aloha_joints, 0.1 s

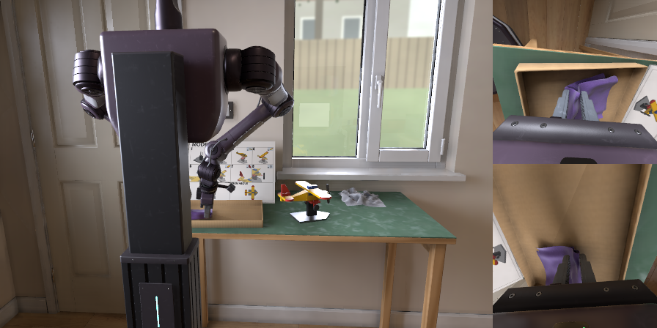R joints 74 15 -127 96 -35 -38 67, 411 -9 32, 37 14 -92, -93 -5 -38, 17. L joints 72 29 -126 102 -31 -41 62, 408 81 32, 37 -10 -92, 93 5 37, 20. Torso joints 844. Base. Camera -865 -271 514, 97 8 -21, 8 -100 -1
[1.262, 0.498, -2.195, 1.781, -0.543, -0.723, 1.082, 0.18, 1.296, 0.257, -2.218, 1.670, -0.604, -0.662, 1.174, 0.16, 0.844, 0.000, 0.000, 0.000]

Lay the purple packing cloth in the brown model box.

[1.263, 0.499, -2.195, 1.784, -0.544, -0.724, 1.083, 0.22, 1.297, 0.256, -2.218, 1.672, -0.606, -0.661, 1.175, 0.21, 0.844, 0.000, 0.000, 0.000]
